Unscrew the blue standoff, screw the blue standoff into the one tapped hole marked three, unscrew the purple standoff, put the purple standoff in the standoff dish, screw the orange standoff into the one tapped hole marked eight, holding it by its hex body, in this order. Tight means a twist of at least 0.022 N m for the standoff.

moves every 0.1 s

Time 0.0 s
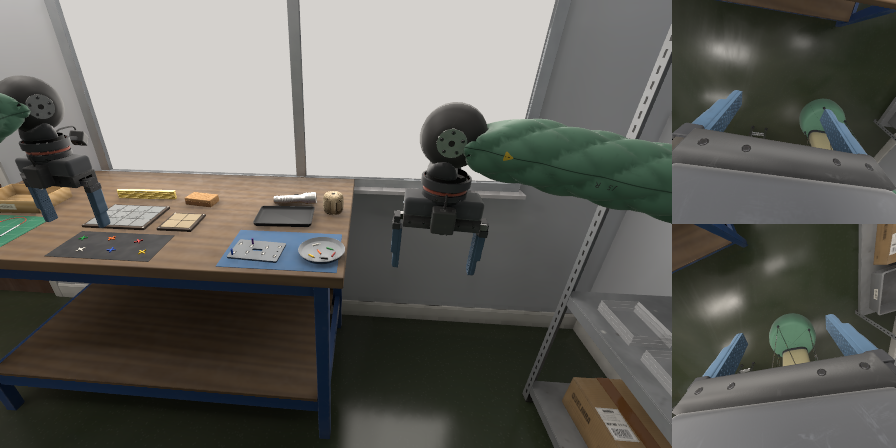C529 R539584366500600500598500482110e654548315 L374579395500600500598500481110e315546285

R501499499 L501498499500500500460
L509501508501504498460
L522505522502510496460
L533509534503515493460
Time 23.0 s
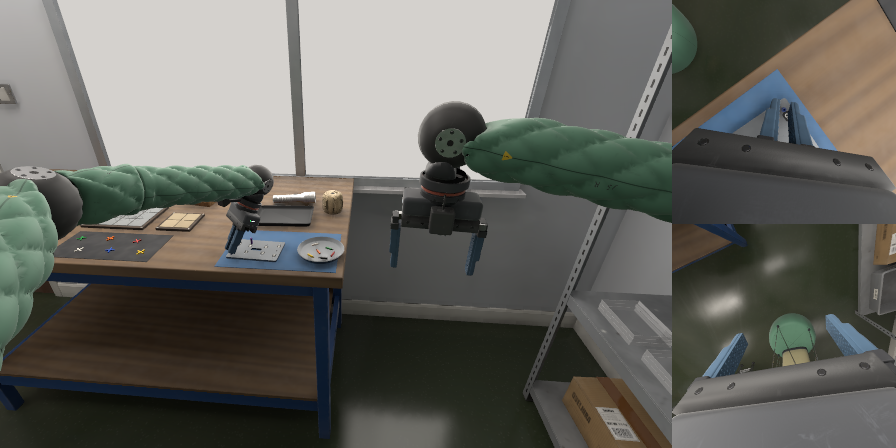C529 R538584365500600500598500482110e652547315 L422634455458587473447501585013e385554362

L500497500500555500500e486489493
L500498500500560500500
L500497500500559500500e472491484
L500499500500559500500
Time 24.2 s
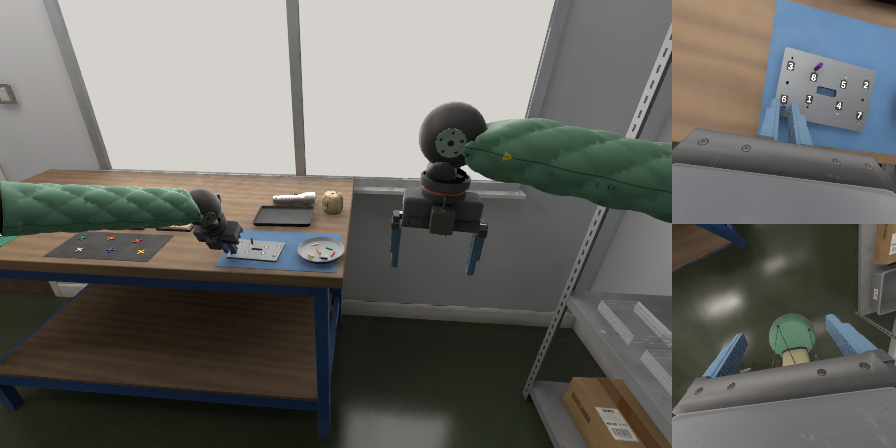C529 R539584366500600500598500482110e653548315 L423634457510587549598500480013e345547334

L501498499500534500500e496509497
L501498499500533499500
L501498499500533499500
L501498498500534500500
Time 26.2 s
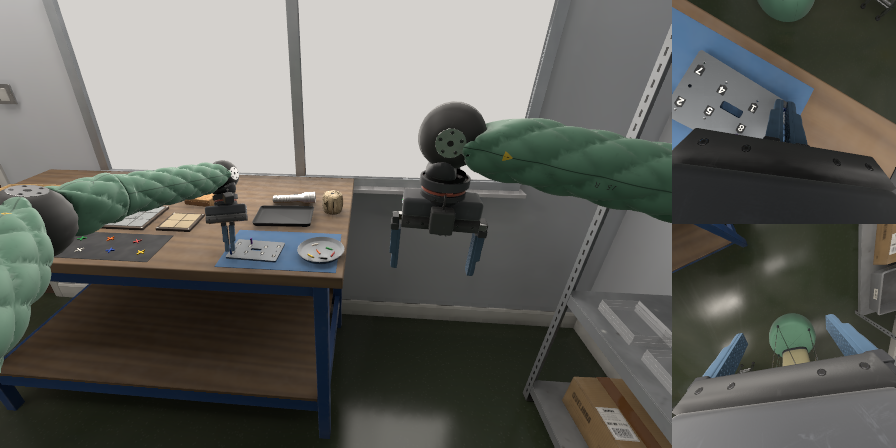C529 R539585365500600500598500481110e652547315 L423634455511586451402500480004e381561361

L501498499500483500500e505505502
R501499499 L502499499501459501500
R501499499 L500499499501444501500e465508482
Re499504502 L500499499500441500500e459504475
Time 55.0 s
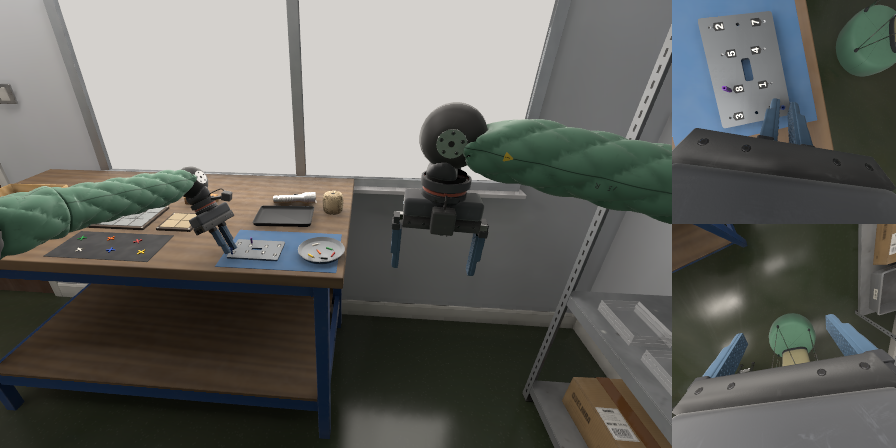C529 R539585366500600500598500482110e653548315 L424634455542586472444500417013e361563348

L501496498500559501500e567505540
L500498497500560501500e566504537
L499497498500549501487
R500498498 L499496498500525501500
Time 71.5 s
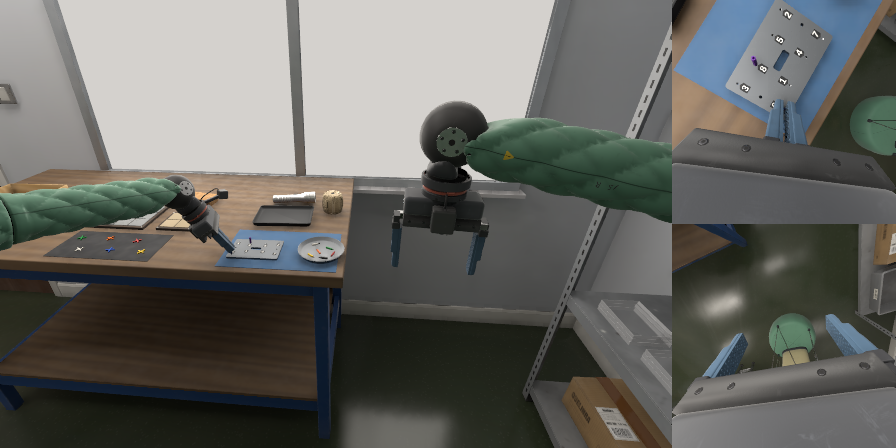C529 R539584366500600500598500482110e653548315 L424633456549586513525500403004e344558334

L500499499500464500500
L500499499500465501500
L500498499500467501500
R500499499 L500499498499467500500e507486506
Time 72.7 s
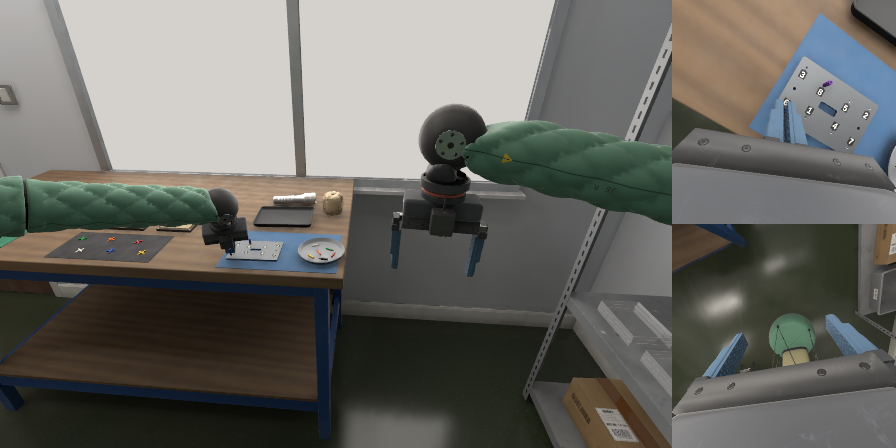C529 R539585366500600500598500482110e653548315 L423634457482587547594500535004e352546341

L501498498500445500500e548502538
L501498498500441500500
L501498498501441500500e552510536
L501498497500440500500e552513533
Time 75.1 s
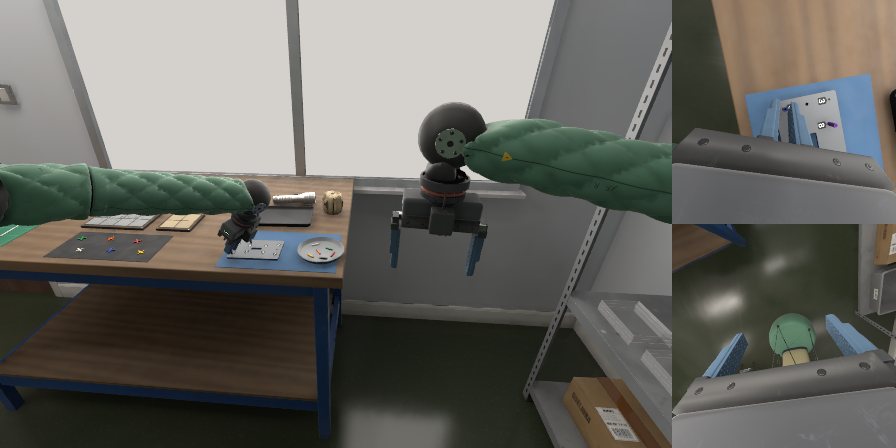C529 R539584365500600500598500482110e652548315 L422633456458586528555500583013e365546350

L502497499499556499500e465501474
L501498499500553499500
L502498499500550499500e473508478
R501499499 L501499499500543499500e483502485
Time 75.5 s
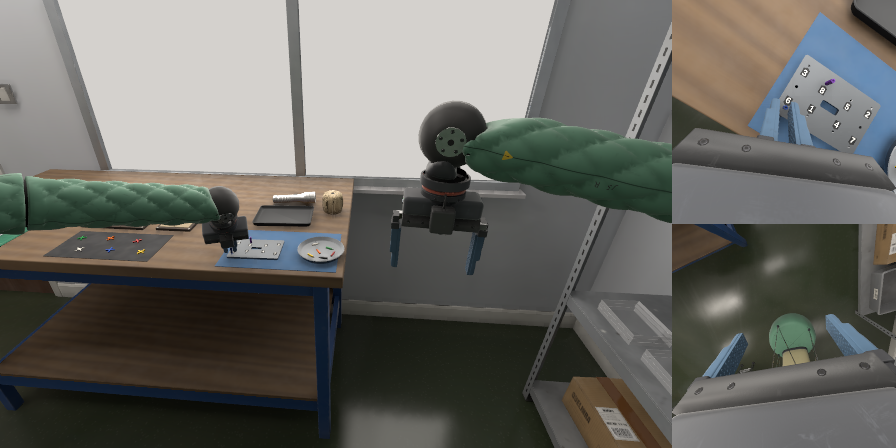C529 R539584366500600500598500482110e653548315 L423633456490587549598501519013e349547338

L501498500500538499500
R502499499 L501498500500535499500e493506494
L501498500500534499500
L501497499500534500500
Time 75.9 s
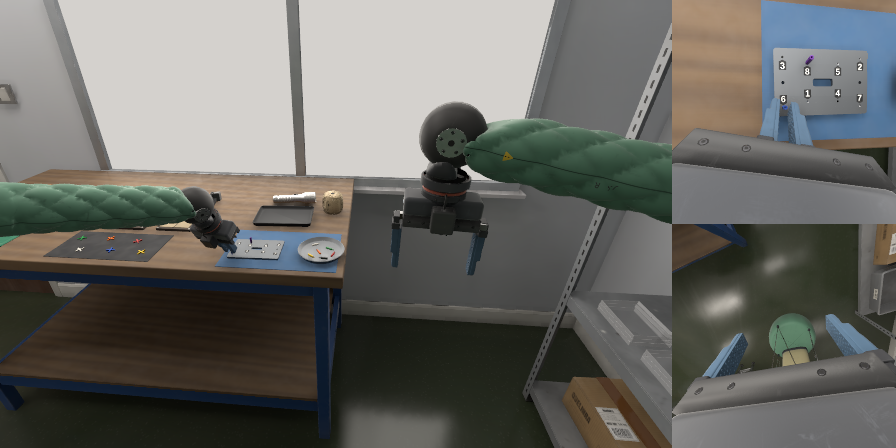C529 R539584366500600500598500482110e653548315 L424633457517587547594500466013e343547332

L501498498500533500500
L501498498500533500500e504515506
L502498498500534500500
L502498498500534500500
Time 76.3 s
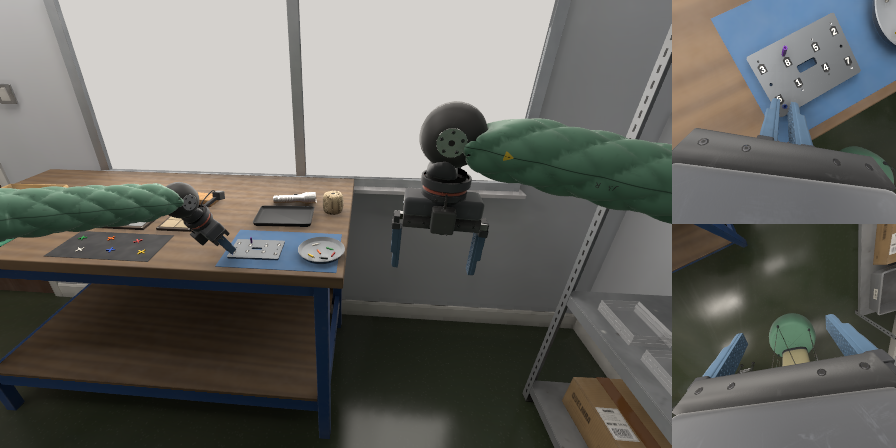C529 R539584366500600500598500482110e653548315 L424633456535587535571500430013e342553331

L502499498500533500500e515517517
R500499499 L502498498500536500500
L501497498500541500500e525516524
L500498498500544499500
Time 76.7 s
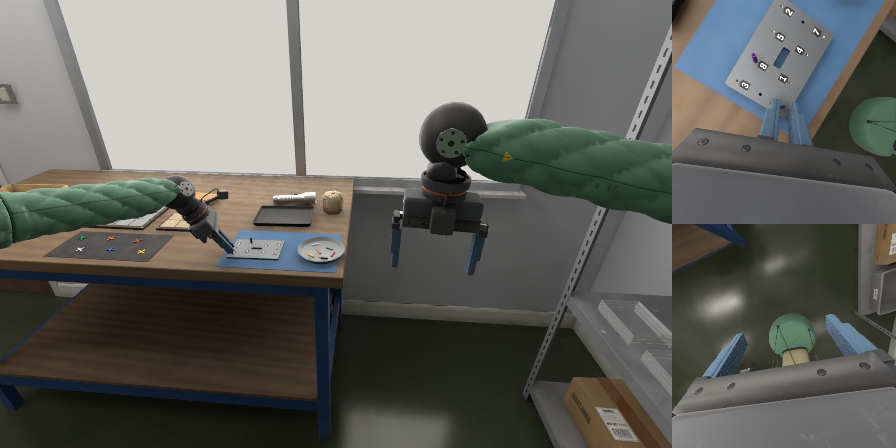C529 R539584366500600500598500482110e653548315 L424633456549587509519500402013e347558337

L501498498500548499500e542514537
L501499497500550500500
L502497497501552501500e555508541
L501498497501553501500e560504541
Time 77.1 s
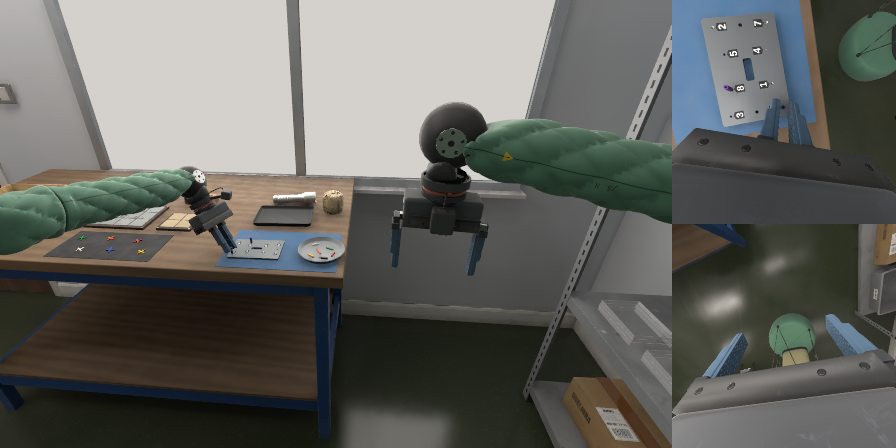C529 R539585366500600500598500482110e653548315 L424634455543586474449500414013e362562349

L500497497500554501500e563500538
L499497497500556501500
L499497498500547501487e552502526
L499497499500526501500
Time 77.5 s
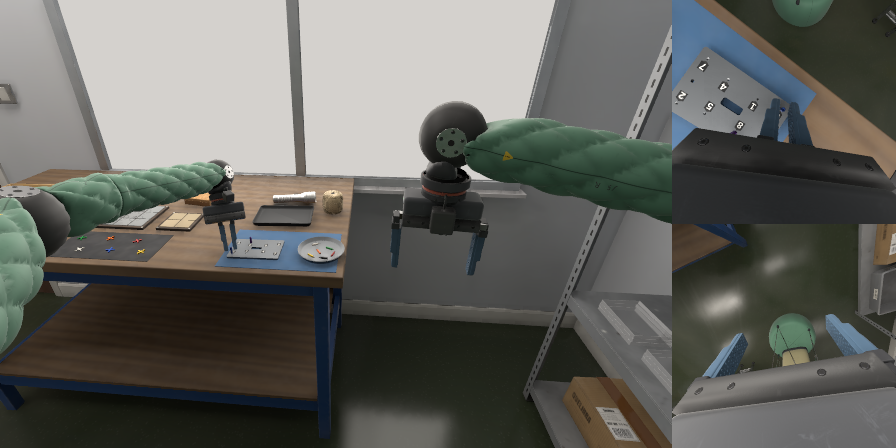C529 R539584365500600500598500482110e652548315 L423633455514586451404501474013e381560360

L499497499
L499498498
R500498498
hold
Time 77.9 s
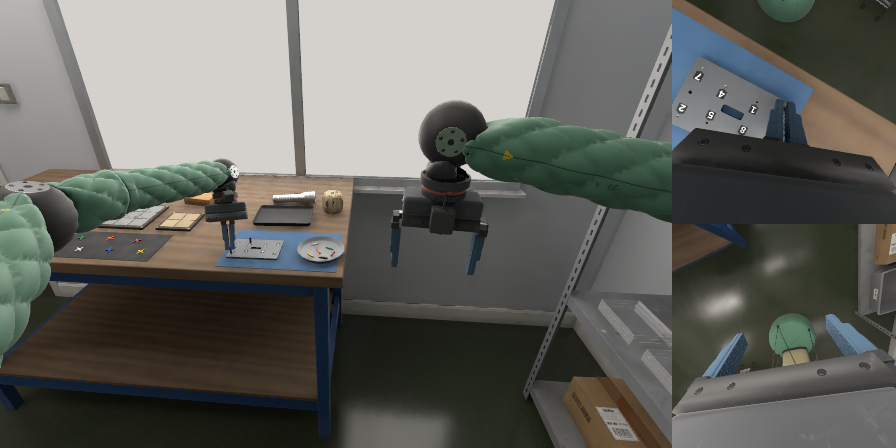C529 R539584365500600500598500481110e653548315 L423633455511586451402501480004e382560361

R501499499 L501499498500489501500
L502499499500466500500e489510494
L501499499501448500500
Re498503502 L500499499501441500500e459505476
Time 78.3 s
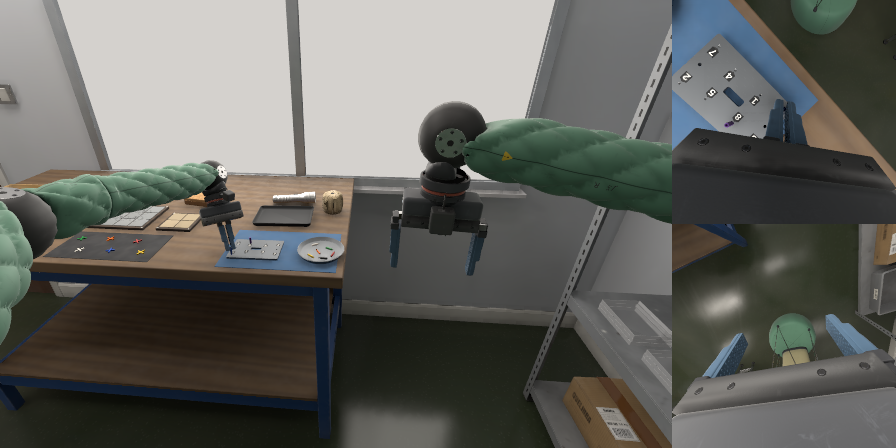C529 R538585365500600500598500482110e652548315 L423633455525587457413500450004e372561356

L500499499500441500500
L500499499499444500500e461499473
L500499500499445500500
L500499500500450501500e473493477
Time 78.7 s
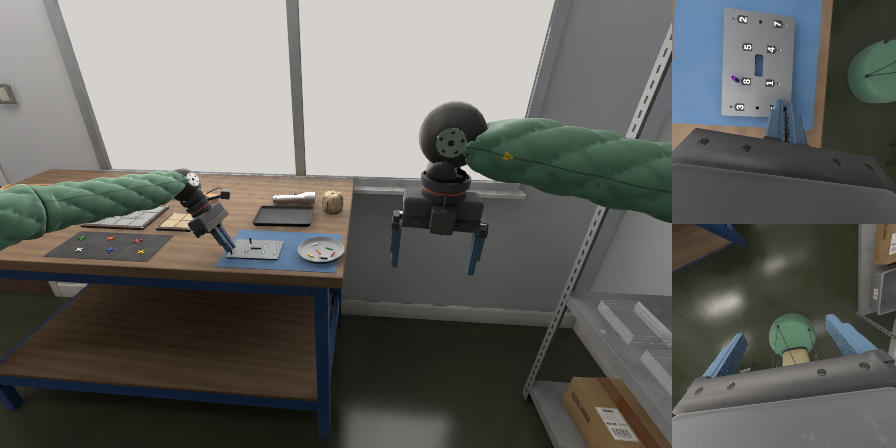C529 R539584366500600500598500482110e653548315 L424633456550586494488500401004e353559342

L500499499500454501500
L500499499499458500500e487490487
R501499499 L500499499500462500500
L500499499500465500500e498486497
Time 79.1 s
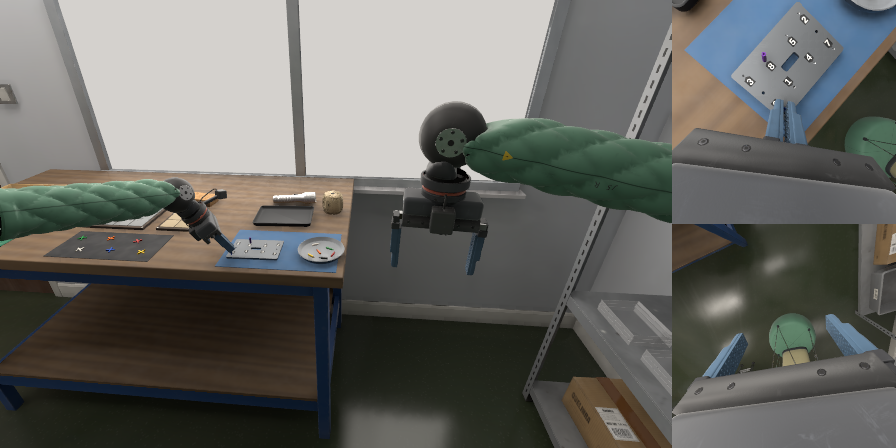C529 R539584366500600500598500482110e653548315 L424633457545586522543500410004e343553333

L500499498499467500500
L500499498499467500500
L500499499500468500500
L500499499500468500500e509496509
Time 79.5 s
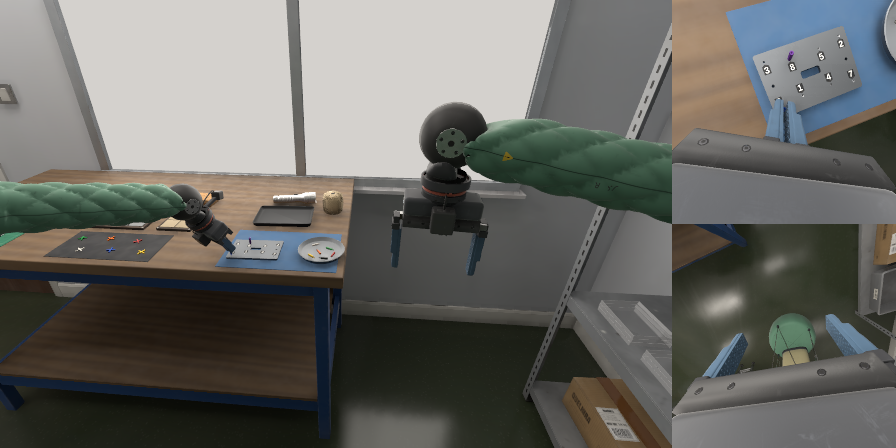C529 R539584366500600500598500482110e653548315 L424633457527586543584500446004e342546331

L500499498499467500500e510505511
L500499498500466500500
L501499499500465500500
L501499499500464500500
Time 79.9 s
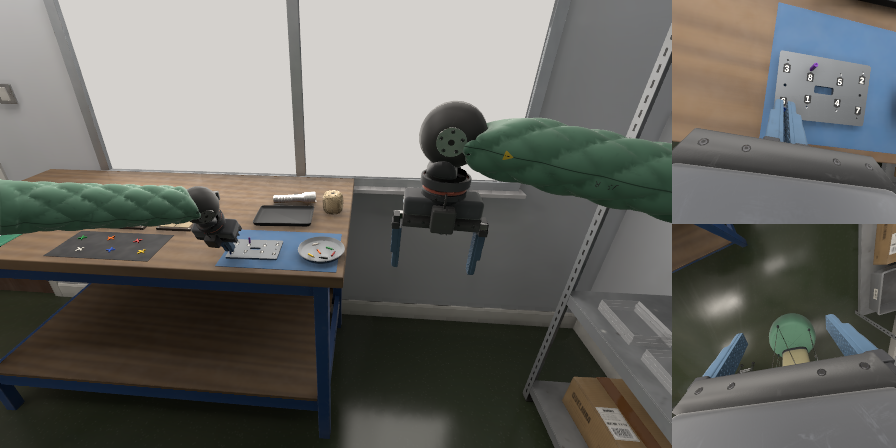C529 R539584366500600500598500482110e653548315 L423633457507586550599500486004e345546334

L501499499500459500500e529498527
L501499498500454500500
L501499499500448500500e543498535
L501499498500445500500
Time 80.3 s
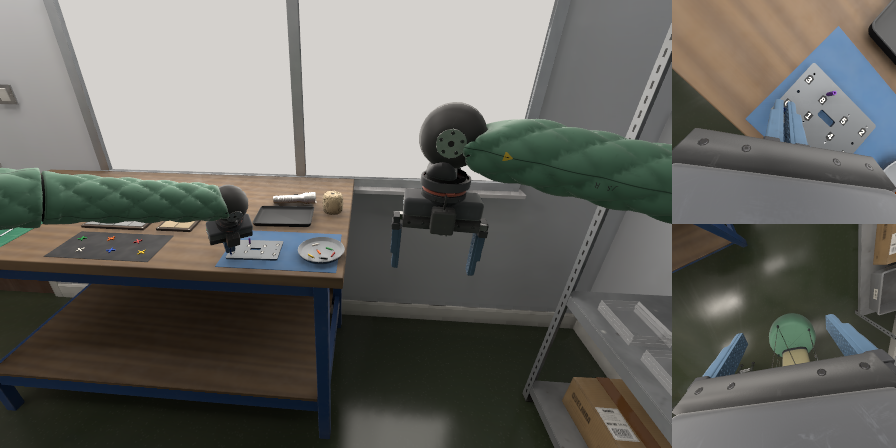C529 R539584366500600500598500482110e653548315 L422633457472587541583501556004e357544345

L501499498501442500500e551507537
L501499498501441500500
L501499498501440500500e551515532
L502499497500441500500
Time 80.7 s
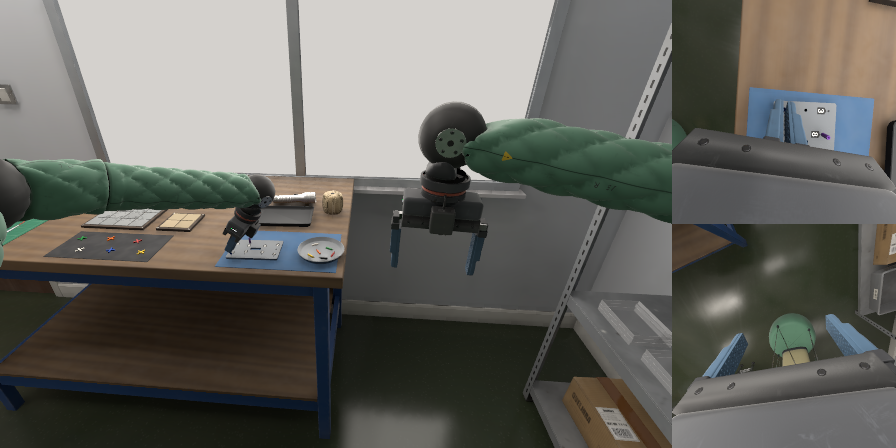C529 R539584366500600500598500482110e652548315 L422633456451587510521500598004e375547357

L502499497501442500500e543520523
L502499497501442500500
L502499498501457500500
L502499499500479500500
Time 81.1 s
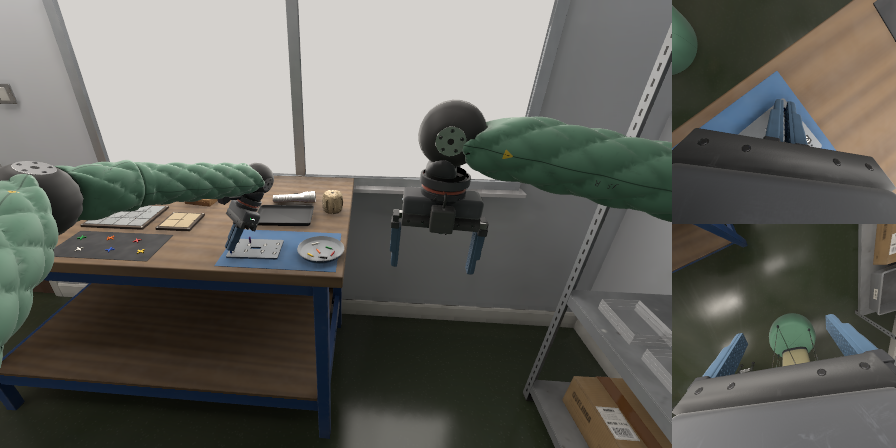C529 R539584365500600500598500481110e652547315 L422632455459586470441500581004e386553363

L501499499501495500500
hold
L501499499501500499510
L502499499500501500509
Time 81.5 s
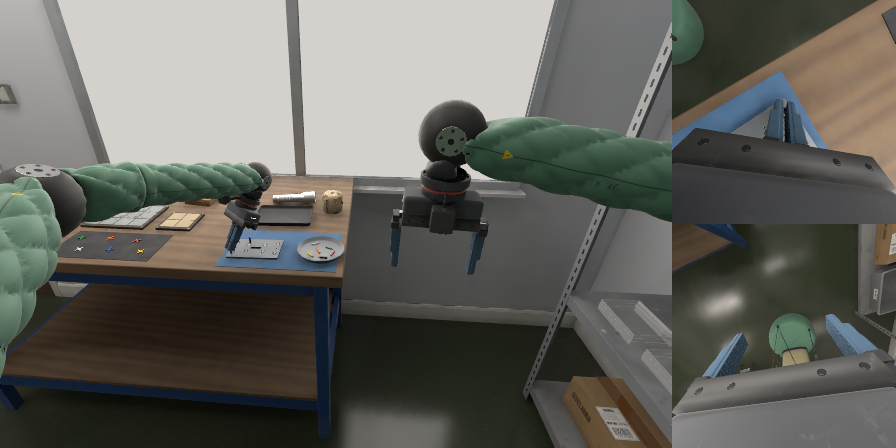C529 R539584366500600500598500482110e652547315 L422633455463586466433500574004e386554363

hold
hold
hold
L500497498500515499500e506498502
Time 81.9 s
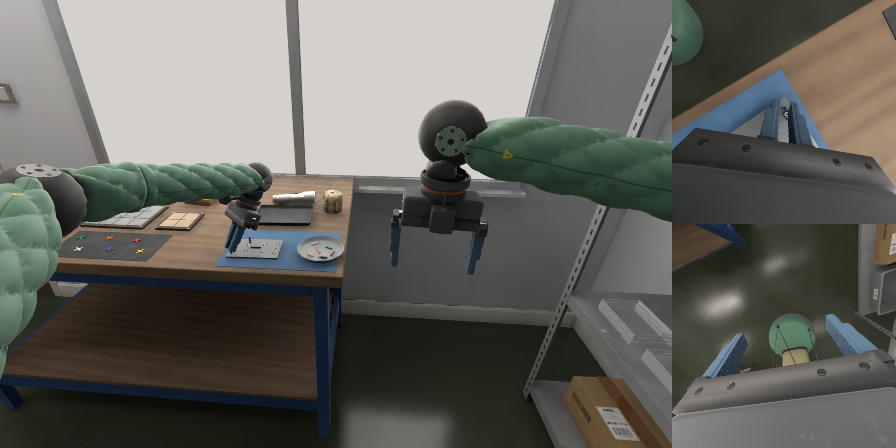C529 R539584365500600500598500482110e652547315 L422633455462586467434500575013e386553363

L499497499500538499500
L499497500500553500500e486488492
L500498500500559500500
L501498500500559500500e473492485
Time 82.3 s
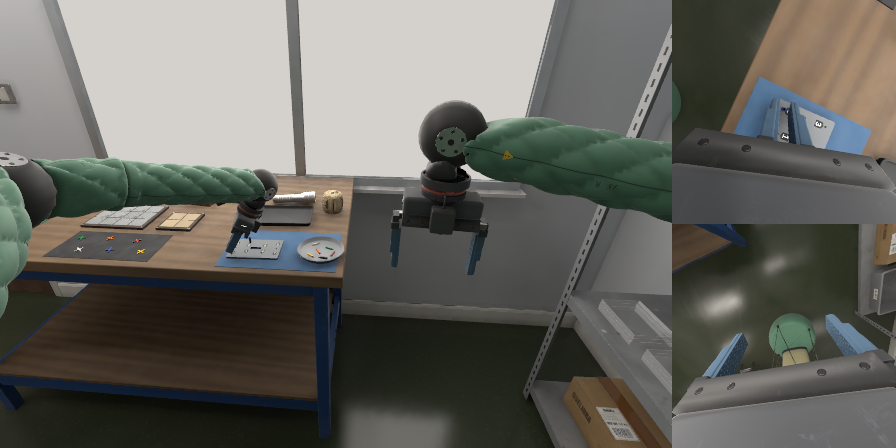C529 R539584365500600500598500482110e652548315 L422633456450587498497500600013e377547358

R500499499 L500499500500559500500e468494481
L501498501500559500500
L501498500500558500500e464500475
L501498500500555499500
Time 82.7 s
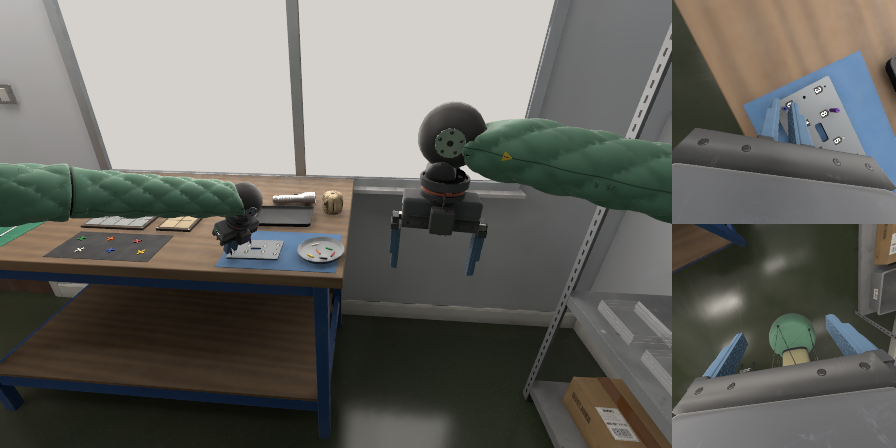C529 R539584366500600500598500482110e653548315 L423633456466586537575501567013e360544347

L502498499500552499500e469507476
L502499499500548499500
L501498500500542499500e483508486
L500499500500538499500
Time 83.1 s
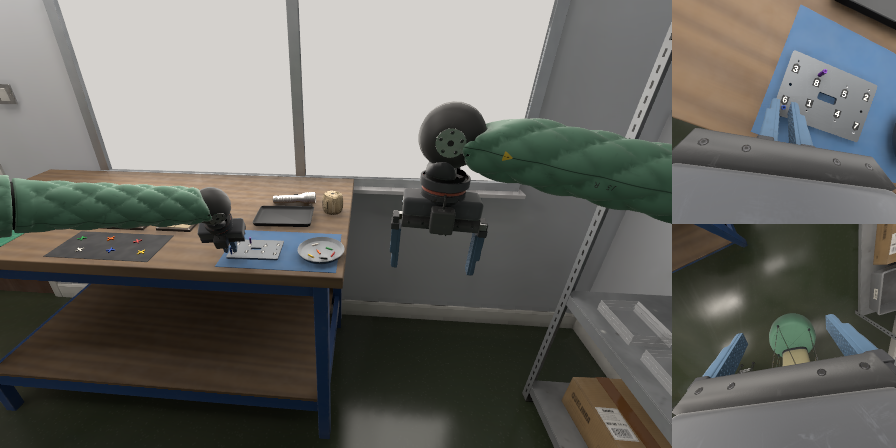C529 R539585366500600500598500482110e653548315 L423633456499587550600501502013e347546336

R502499499 L501498499500536499500
L501499499500535500500e496510497
L501498499500533500500
L501497499500532500500
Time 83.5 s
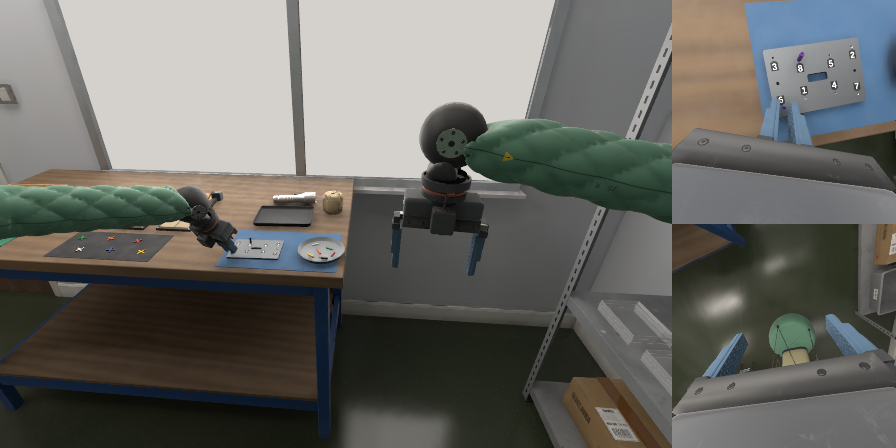C529 R539584366500600500598500482110e653548315 L424633457523587544588501452013e342549331

L501498498500533499500
L502498498500534499500e508516510
R500499499 L501498498500534500500
L502497498500534500500
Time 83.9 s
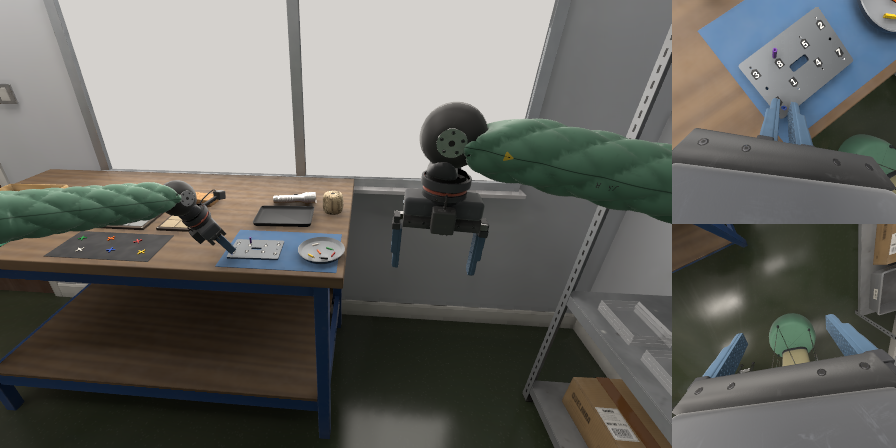C529 R539584366500600500598500482110e653548315 L424633456542587527555500416013e342555332

L502499498500537500500e520517520
L501498498500541500500
L501498498500545500500e535514532
L501498497500549500500
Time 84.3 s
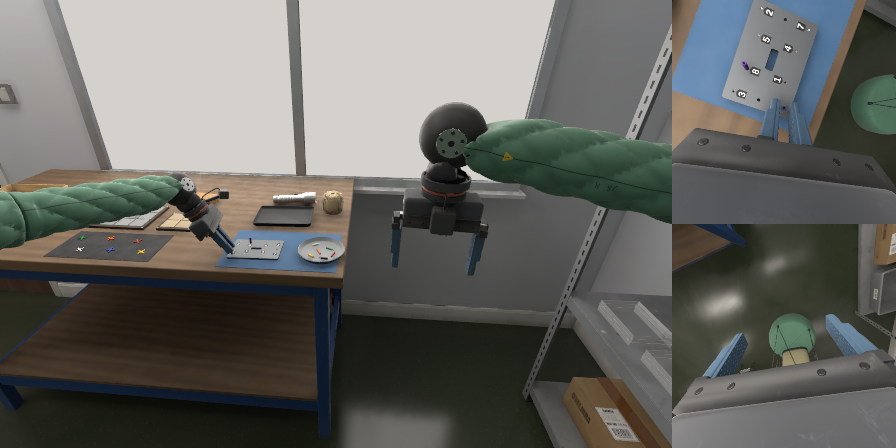C529 R539585366500600500598500482110e653548315 L424633456550586499499500400013e350560340

L501498497501552500500e550511540
R501498498 L501498497501556500500
L500497498500558501500e566507542
L500497497500558501500
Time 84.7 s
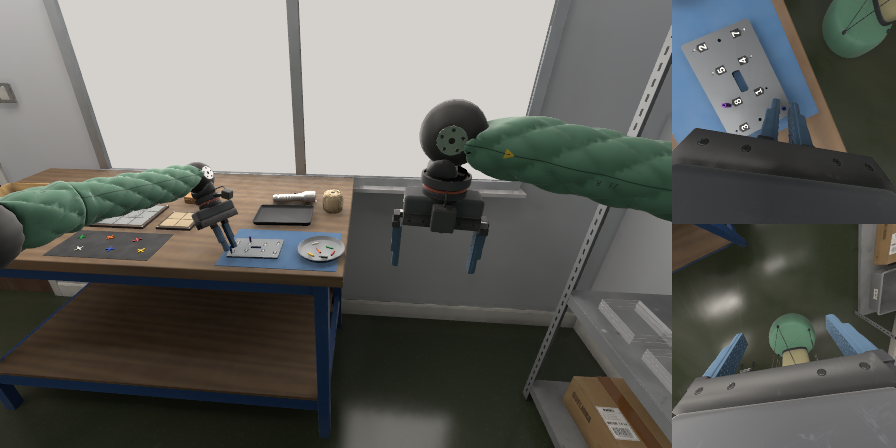C529 R539584366500600500598500482110e653548315 L424633455535586464427501432013e369563354

L500497497500556501487e562501534
L499499497500538501500
hold
hold
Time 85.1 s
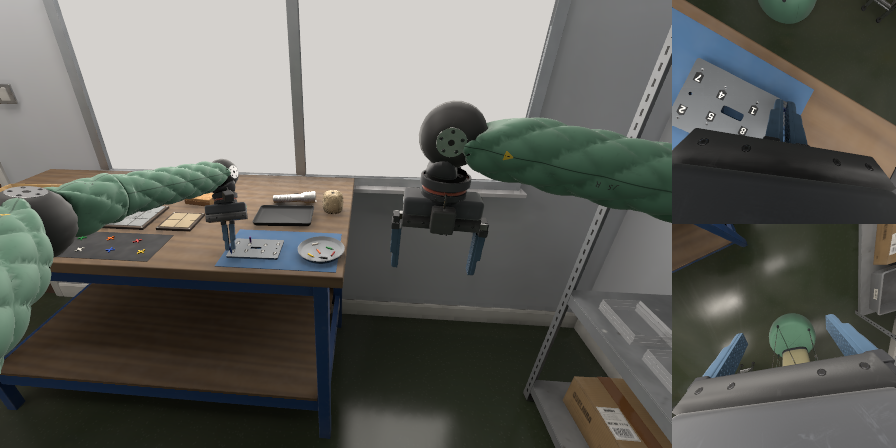C529 R539584365500600500598500481110e652547314 L423633455511586451402501480004e381561360

L500498499501498501500
R501499499 L501498499500479501500
L502498499500457501500e482510491
L500499499500445500500
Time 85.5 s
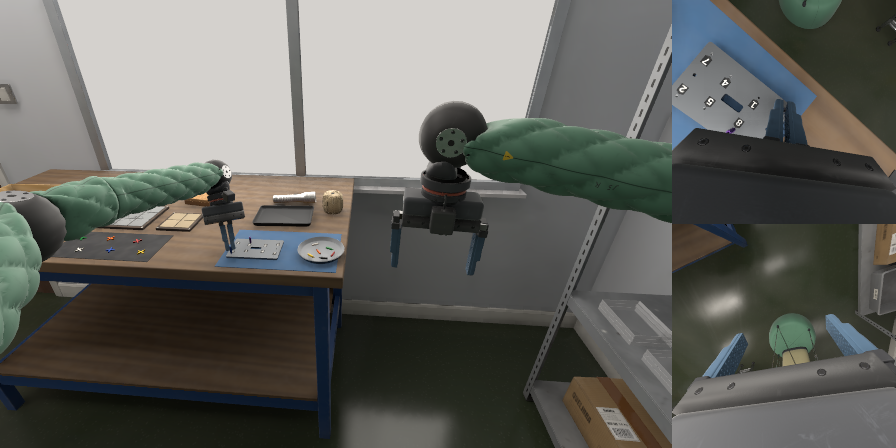C529 R539584365500600500598500482110e652548314 L423633455524587456413500451004e375563357

L500497500501443500500e460504476
R500499498 L500497500500444500500
L501497500500443500500e461497471
R502498499 L501497500500446500500
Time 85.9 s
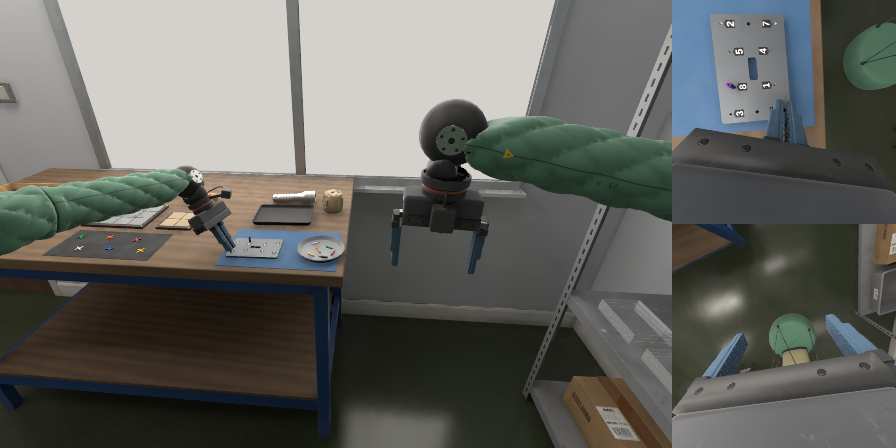C529 R539584365500600500598500482110e653548315 L424633456549587488477500403004e355561343

Re498501502 L500497499500452500500e475492478
L501499499500455500500
L501497500500458500500
L500497500500463500500e494487493
